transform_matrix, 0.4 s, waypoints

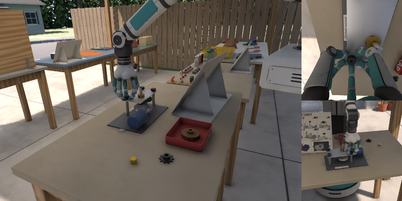R 713 179 107, 0 0 -100, -79 61 0, 34, tips 0 -25 146, 24 -7 146, 15 20 146, -15 20 147, -24 -8 146. Camera 44 775 438, 61 -70 -37, -76 -65 -3
matrix: -0.610 -0.792 0.001 0.713 -0.792 0.610 0.001 0.179 -0.001 0.000 -1.000 0.107; gripper: 0.034; thumb: 0.000 -0.025 0.146; index: 0.024 -0.007 0.146; middle: 0.015 0.020 0.146; ring: -0.015 0.020 0.147; little: -0.024 -0.008 0.146

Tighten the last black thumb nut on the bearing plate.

matrix: 0.032 -0.999 -0.002 0.714 -0.999 -0.032 -0.002 0.178 0.002 0.002 -1.000 0.107; gripper: 0.024; thumb: 0.000 -0.020 0.146; index: 0.019 -0.006 0.146; middle: 0.013 0.017 0.146; ring: -0.011 0.015 0.147; little: -0.017 -0.006 0.147
